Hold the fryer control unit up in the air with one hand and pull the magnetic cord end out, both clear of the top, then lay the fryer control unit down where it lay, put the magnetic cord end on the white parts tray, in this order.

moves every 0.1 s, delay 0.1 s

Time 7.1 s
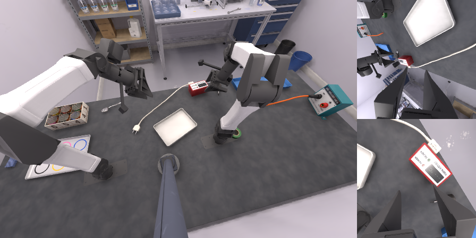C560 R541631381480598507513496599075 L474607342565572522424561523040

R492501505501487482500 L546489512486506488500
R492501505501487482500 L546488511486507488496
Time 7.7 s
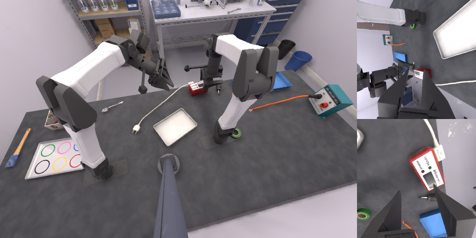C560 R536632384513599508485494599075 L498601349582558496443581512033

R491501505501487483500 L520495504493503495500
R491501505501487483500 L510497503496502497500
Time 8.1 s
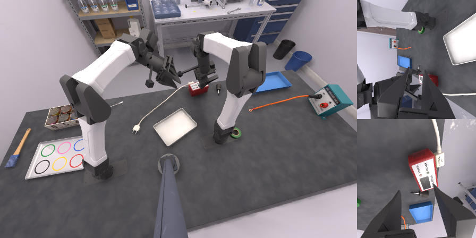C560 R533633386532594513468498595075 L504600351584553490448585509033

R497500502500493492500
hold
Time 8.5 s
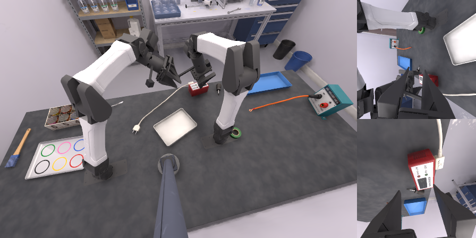C560 R532633386538591516462500592075 L504600351584553490448585509033

hold
R500503503
R500508507498499500500
R500514512497499500500
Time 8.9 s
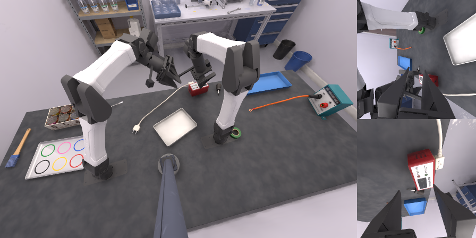C560 R532633387538591515462500592075 L504600351584553490448585509033

R501518516496499501500
R503522516497499501500
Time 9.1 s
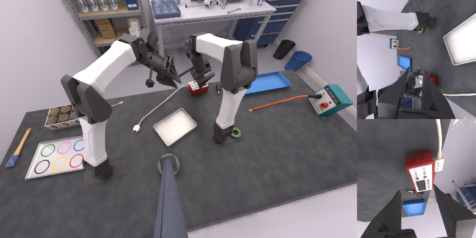C560 R532636389538592513461502592075 L504600351584553490448585509033

R506524512498499501500
R507525508499499501500
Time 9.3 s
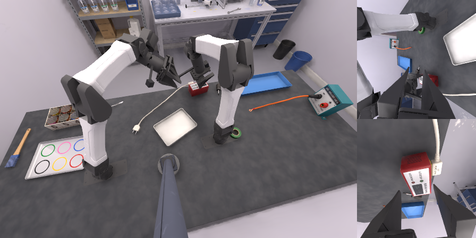C560 R533640392537592512461504592075 L504600351584553490448585509033

R508526505
R508525504
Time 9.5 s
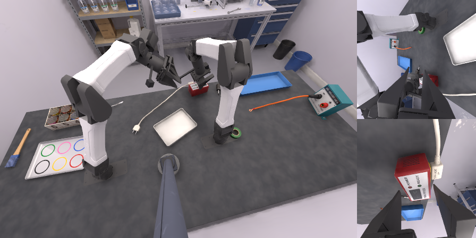C560 R534645394536592511460504592075 L504600351584553490448585509033

R508523503
R507518502
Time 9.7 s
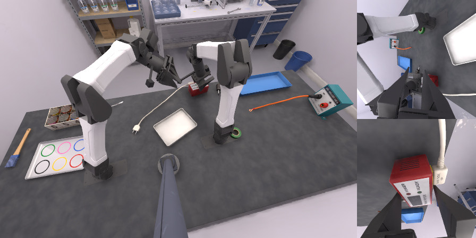C560 R536650394536592511460504592075 L504600351584553490448585509033

R504512501
R502506501
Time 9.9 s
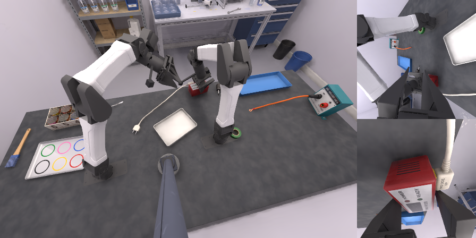C560 R537653395536592512460504592075 L504600351584553490448585509033

hold
hold
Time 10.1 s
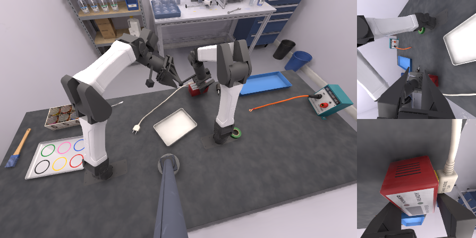C560 R537654395536592512460504592075 L504600351584553490448585509033

R500501499500500500460
R500501499500500500460
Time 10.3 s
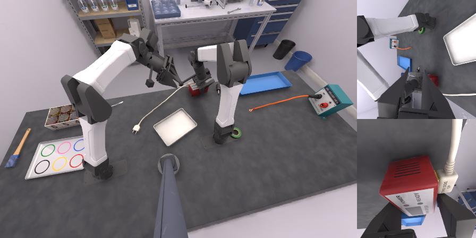C560 R537654395536592512460504592074 L504600351584553490448585509033

R500501499499500500460
R500501499499500500490
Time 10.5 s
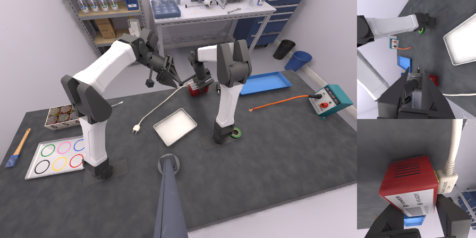C560 R537654395536592512460504592065 L504600351584553490448585509033

R500501500499500500490
R500501500500500500490
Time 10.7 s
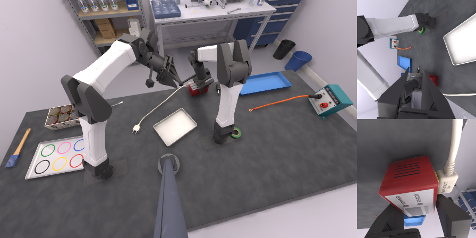C560 R537654395537592512460504592065 L504600351584553490448585509033

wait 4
R500492499
R500483498
